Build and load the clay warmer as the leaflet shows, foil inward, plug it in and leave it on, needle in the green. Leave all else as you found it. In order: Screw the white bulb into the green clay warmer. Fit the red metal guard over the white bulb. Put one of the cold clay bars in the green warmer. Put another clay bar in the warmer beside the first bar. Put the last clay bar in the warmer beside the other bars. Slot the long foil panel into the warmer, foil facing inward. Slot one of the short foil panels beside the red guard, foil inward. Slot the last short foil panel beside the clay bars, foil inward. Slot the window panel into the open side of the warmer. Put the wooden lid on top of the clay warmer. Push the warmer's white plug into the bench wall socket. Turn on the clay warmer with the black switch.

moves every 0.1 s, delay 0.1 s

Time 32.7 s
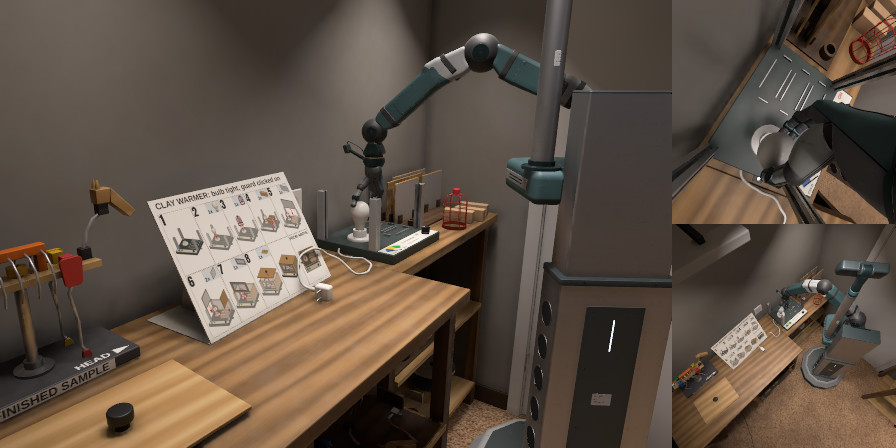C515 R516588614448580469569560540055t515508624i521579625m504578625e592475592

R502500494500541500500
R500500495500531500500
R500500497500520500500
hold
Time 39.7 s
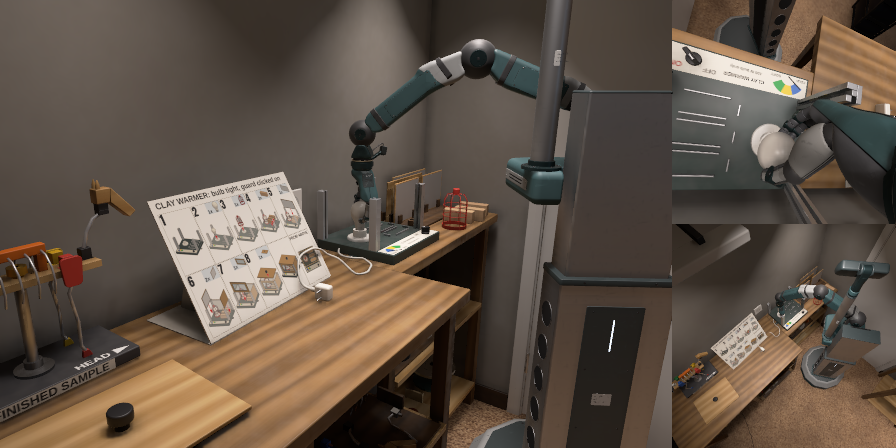C515 R515588611488580559517560422054t515509625i521578625m504578626e586484586

R493500502500555500500
R494499503501555501500
R494500505501554501500
R495500506500554500500
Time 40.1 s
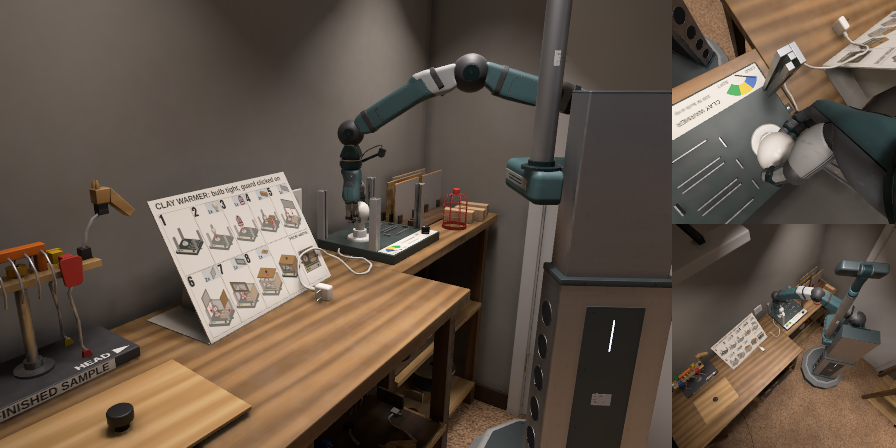C515 R513588611534580550456560433054t515509625i521579626m504578626e583492588

R497500507500554500500
R498500507500554500500
R500499508500554500500
R501500508500554500500
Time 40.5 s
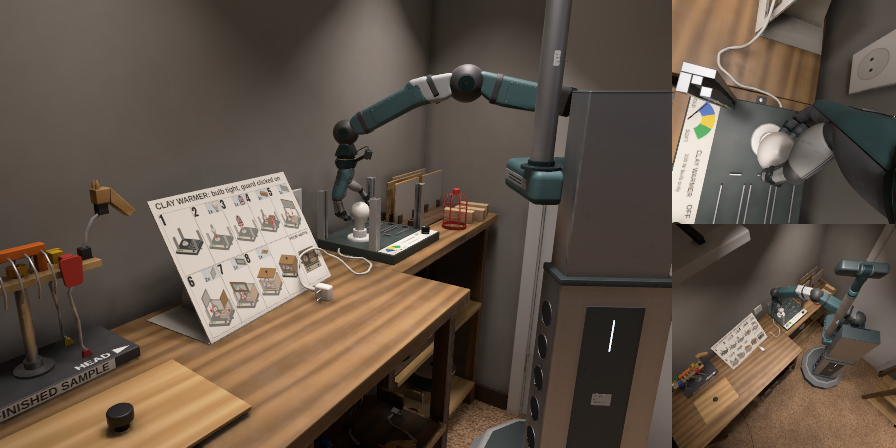C515 R512588612559580512422561484054t515509625i521579626m504578626e583497592

R503500508500554500500
R504499507500554500500
R505500506500554500500
R507500505500554500500
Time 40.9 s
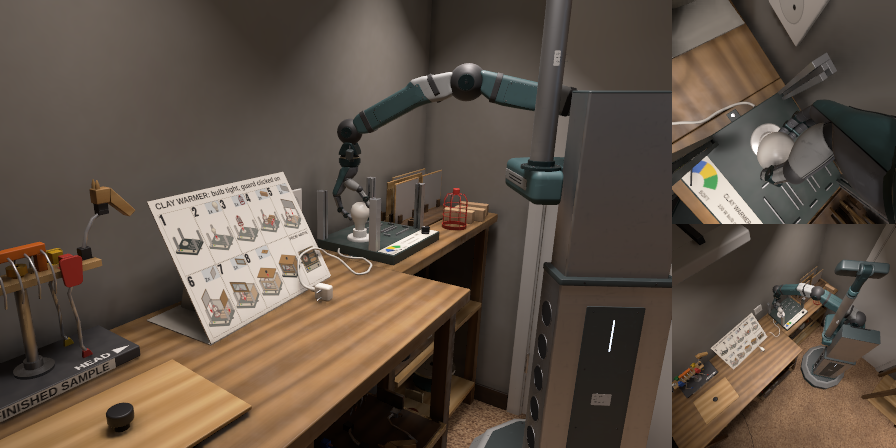C515 R513588614550580467433560544054t515509625i521579626m504578626e585493595

R508499504500554500500
R508500503500554499500
R508500501500554499500
R508499500500553500500
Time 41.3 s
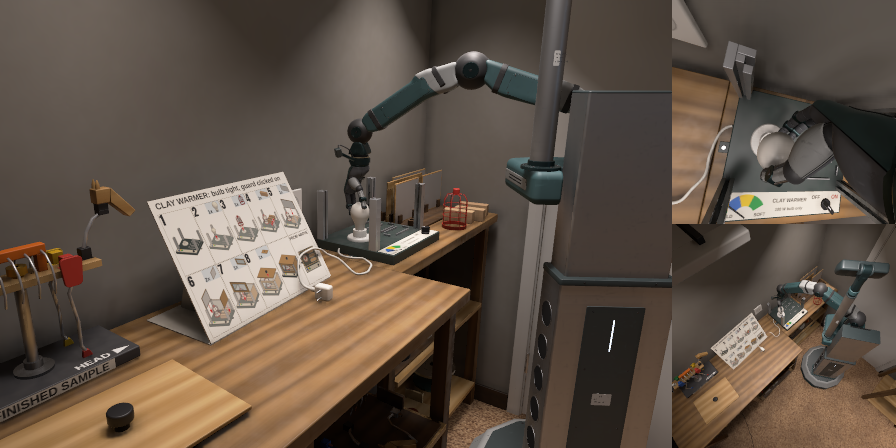C515 R514588615512580441484560578054t515509625i521579626m504578626e589485596

R508499499500549500500
R507499497500545499500
R506499497500537499500
R505499497500531499500
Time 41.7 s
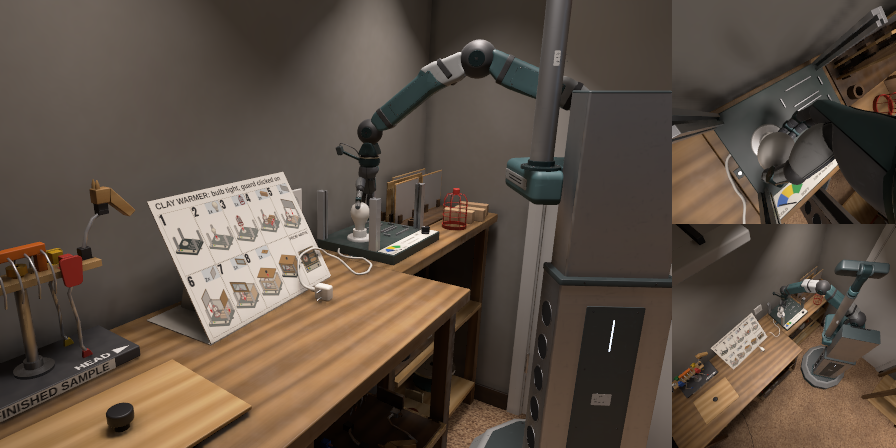C515 R515588615472580447537560571054t512509625i522578626m505578626e591479594

R505500496500528499500t507521497
R505500495500528499500t511521498
R502500496500528499500
R501500496500527499500t514521498
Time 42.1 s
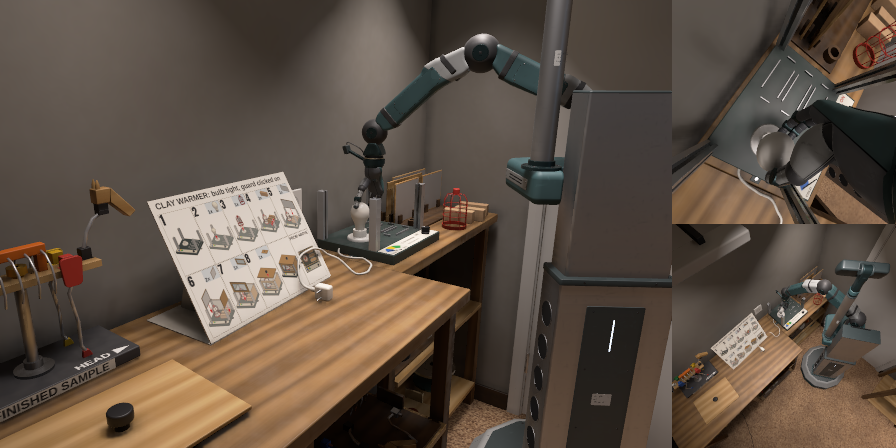C515 R516588614453580462562560551053t508510624i523578626m505577626e592476593

R500500497500525499500
R499501498500522499500t516521498i498485497
R499501498500514499500
Rt517521498m499491498
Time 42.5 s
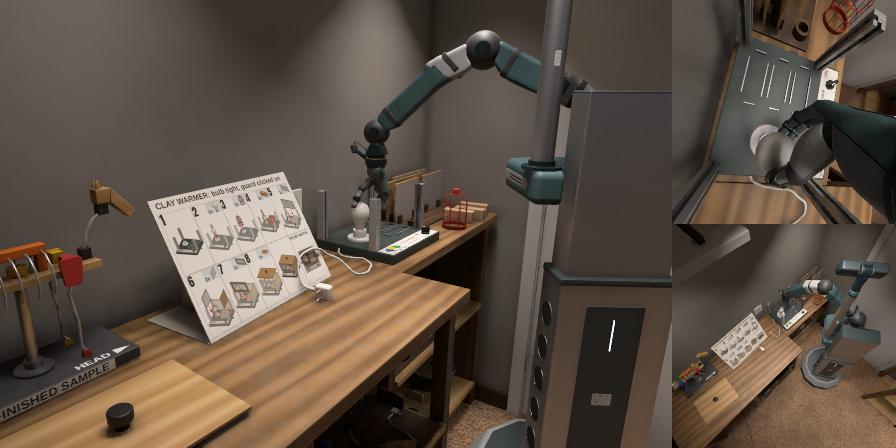C515 R516588613444580479575560529052t508510624i522578625m504576625e592475591

hold
Rt518521497m500493498
R497501501500502500500
hold
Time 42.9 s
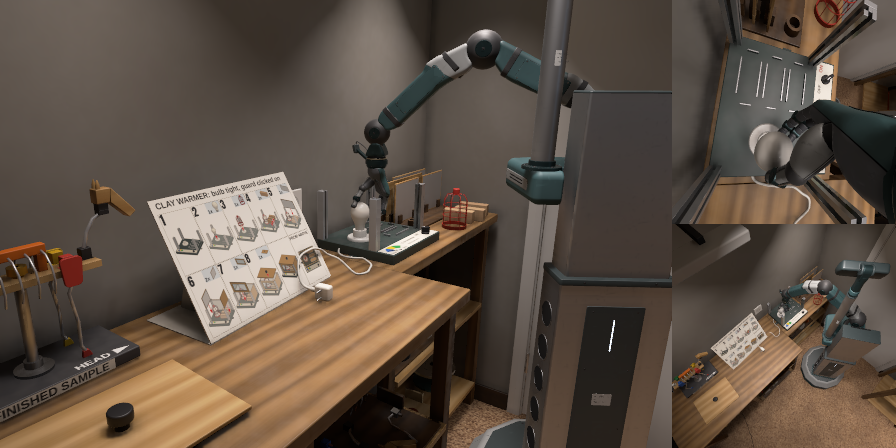C515 R516588613443580480575560527051t510510624i522578625m504575625e592475591

hold
Rt513516499i498488498m500495499
Rt504505501i499496500m500498500
R498500502t500499500i500501500m500501500
Rt500497500i500503500m500503500
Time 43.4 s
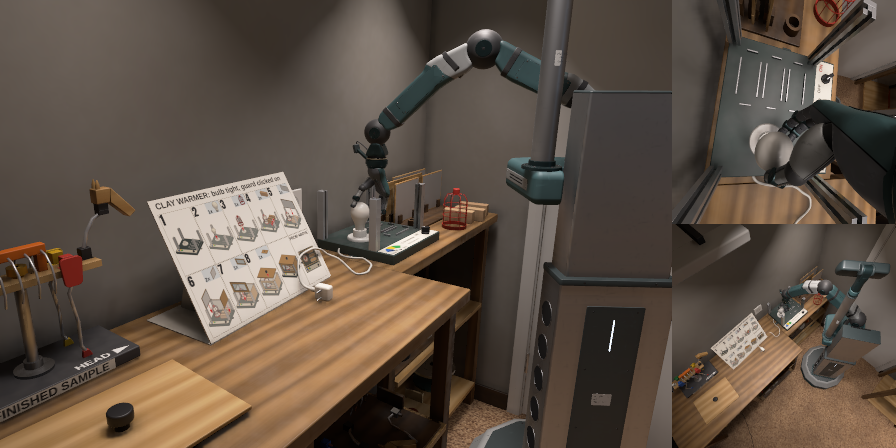C515 R516588613443580480575560526054t511509624i522579626m503577625e592475591

R499499501t499496500i500505500m500505500
R500498501t502488500i500514500m501516500
R504495501t504492500i499512500m501517499
R507490502t504497500i499507500m501510500
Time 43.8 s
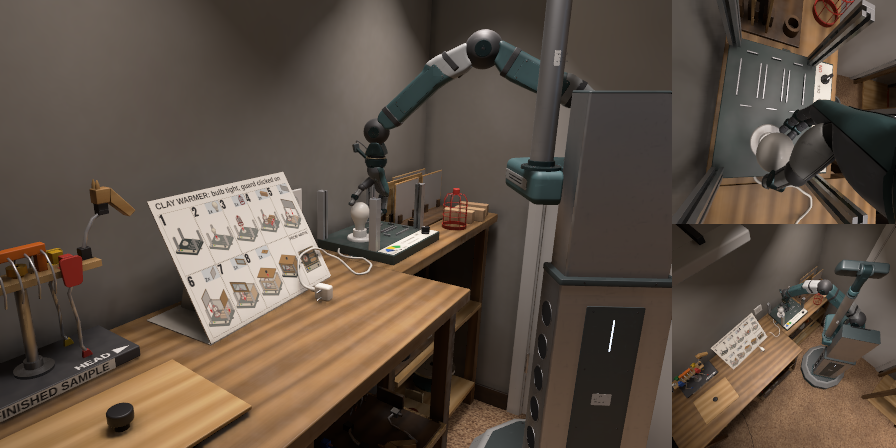C515 R517587614443580481576560526076t512500624i522591626m504591626e593474591

R509481503t503501500m500502500
R509473503m500498500
R508467503t501501500
R506465502
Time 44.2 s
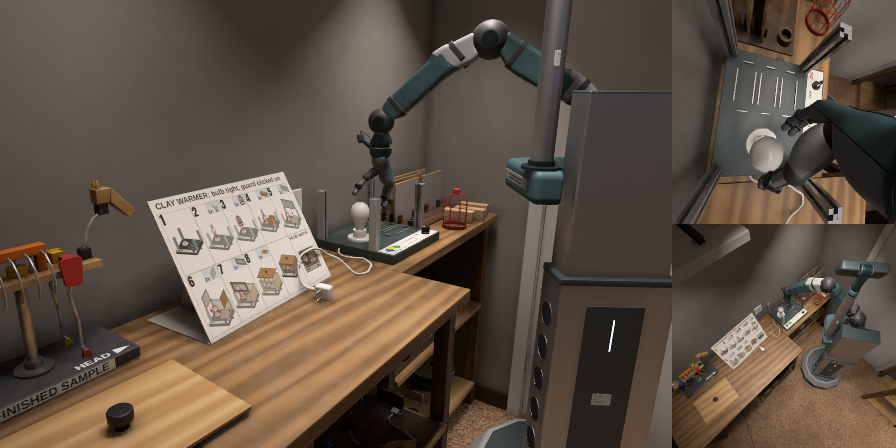C515 R520577615443580481575560526077t515501624i521592626m504593625e598466590

R504471502
R502481501
R501491500
R500497500
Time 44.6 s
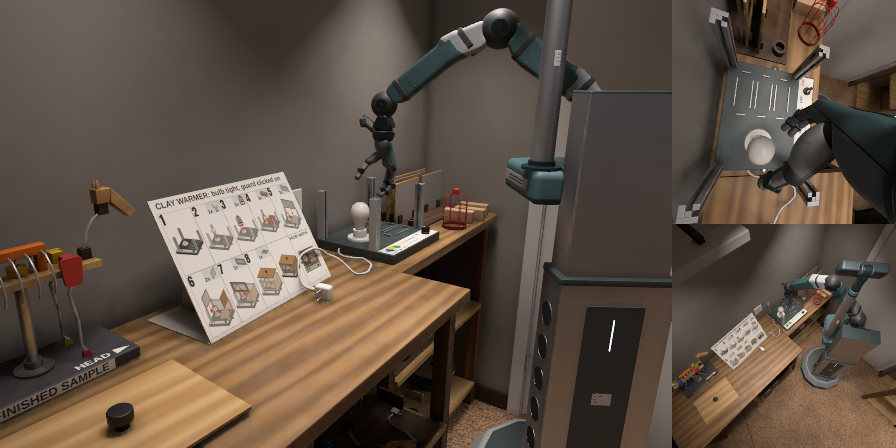C515 R521568616443580481576560526076t515501624i521592626m504593625e602462590

hold
R500500500
hold
Rt500499500i499502500m500494499
Rt500495501i497507500m500474491
Rt500490500i495511499m501460473
